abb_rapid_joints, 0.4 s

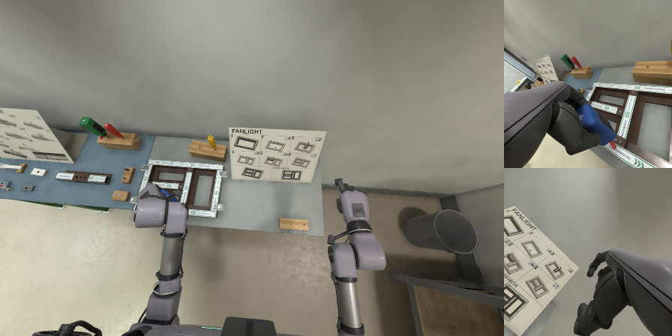R joints -32 9 129 0 -23 0, 402 -292 296, 61 -6 -79, 79 14 60, 31, tips 15 14 110, 24 78 111, 5 43 74, -11 40 66, -27 38 60. L joints -17 1 125 -26 -84 50, 340 352 241, 1 -2 -100, -62 -78 1, 36, tips 15 -21 124, 23 -72 125, 5 -72 125, -12 -66 122, -32 -67 109. Torso joints 707. Base. Camera 216 4 945, 36 3 -93, 8 -100 0
T_ROB_R: MoveAbsJ [-31.6,8.5,128.7,-0.5,-22.6,0.3], vmax, fine, tool0;
T_ROB_R: g_MoveTo 31.2;
T_ROB_R: Set_thumb [15.3,14.5,110.0];
T_ROB_R: Set_index [23.7,78.2,110.6];
T_ROB_R: Set_middle [5.0,43.2,73.8];
T_ROB_R: Set_ring [-11.3,40.0,66.0];
T_ROB_R: Set_little [-27.1,37.7,59.6];
T_ROB_L: MoveAbsJ [-17.4,1.3,125.4,-26.4,-83.6,49.6], vmax, fine, tool0;
T_ROB_L: g_MoveTo 35.5;
T_ROB_L: Set_thumb [15.1,-21.2,124.4];
T_ROB_L: Set_index [22.7,-71.6,125.1];
T_ROB_L: Set_middle [5.0,-71.8,125.3];
T_ROB_L: Set_ring [-12.5,-65.8,121.6];
T_ROB_L: Set_little [-32.2,-66.6,109.2];
Set_torso [707.3];
Set_base [0.0,0.0,0.0];

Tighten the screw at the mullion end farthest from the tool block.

T_ROB_R: MoveAbsJ [-31.6,8.7,128.8,-0.6,-22.6,0.5], vmax, fine, tool0;
T_ROB_R: g_MoveTo 31.1;
T_ROB_R: Set_index [23.7,78.3,110.7];
T_ROB_R: Set_ring [-11.4,40.1,65.5];
T_ROB_R: Set_little [-27.3,37.5,58.9];
T_ROB_L: MoveAbsJ [-17.8,1.1,124.9,-26.3,-82.9,49.3], vmax, fine, tool0;
T_ROB_L: g_MoveTo 20.3;
T_ROB_L: Set_thumb [21.3,-61.6,108.3];
T_ROB_L: Set_index [20.8,-46.5,116.6];
T_ROB_L: Set_middle [5.0,-56.9,120.4];
T_ROB_L: Set_ring [-12.6,-66.2,121.5];
T_ROB_L: Set_little [-32.5,-66.8,109.2];
